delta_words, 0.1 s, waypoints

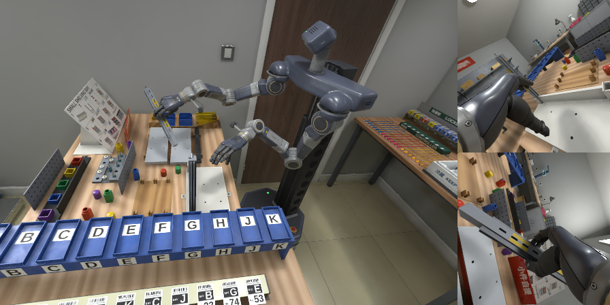R -284 582 1012, -58 80 16, -60 -29 -75, 35, tips 16 28 124, 23 78 125, 6 78 125, -10 41 58, -19 36 58. L 26 641 761, -36 83 -43, 60 56 57, 96, tips 15 12 123, 21 -106 124, 4 -106 125, -13 -107 122, -28 -104 102. Base. Camera 1610, 6 61 79, 100 -10 0

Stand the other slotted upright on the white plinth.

R left 1 tipaway 0 close 14t503531488i499483497m500484496r500500499l501500500 L left 1 tipaway 0 B439515529
